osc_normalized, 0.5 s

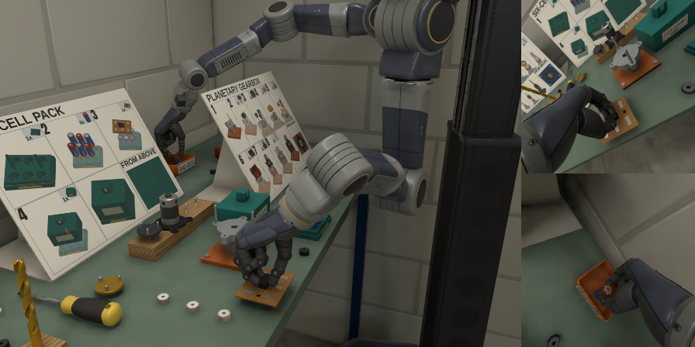R 657 -173 51, -20 -11 -97, 97 10 -21, 7, tips 15 32 124, 15 64 125, 6 45 62, -10 43 55, -22 42 50. L 306 405 37, 0 0 -100, -97 24 0, 9, tips 15 -35 124, 24 -59 125, 7 -59 125, -10 -43 56, -22 -42 51. Base. Camera 213 1012 439, 15 -93 -34, -99 -16 -1

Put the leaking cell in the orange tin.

[0.003, 0.000, -0.041, 0.000, 0.000, 0.000, 1.00, 0.009, 0.000, 0.000, 0.000, 0.000, 0.000, 0.000, 0.000, 0.000, 0.000, 0.000, 0.000, 0.000, 0.000, 0.000, 0.000, 0.000, 0.000, 0.000, 0.000, 0.000, 1.00, 0.000, 0.000, 0.000, 0.000, 0.000, 0.000, 0.000, 0.000, 0.000, 0.000, 0.000, 0.000, 0.000, 0.000, 0.000, 0.000, 0.000, 0.000]
